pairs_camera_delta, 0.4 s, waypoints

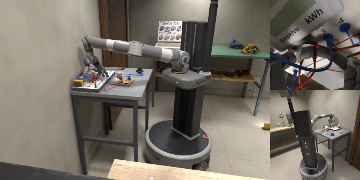R -316 -95 1611, 14 96 24, 78 -26 57, 3, tips 0 -14 159, 30 100 174, 0 12 162, -30 99 174. Base. Camera 1396, -1 -92 -39

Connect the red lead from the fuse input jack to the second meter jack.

position x=+0 y=-8 z=-6 rotation rx=-0.4 ry=+0.1 rz=+0.1 grip=+19 thumb thumb_x=+0 thumb_y=-10 thumb_z=-1 index index_x=+0 index_y=+24 index_z=-16 middle middle_x=+0 middle_y=+9 middle_z=-2 ring ring_x=+0 ring_y=+26 ring_z=-17 | base forward=+0 left=+0 turn_left=+0.0
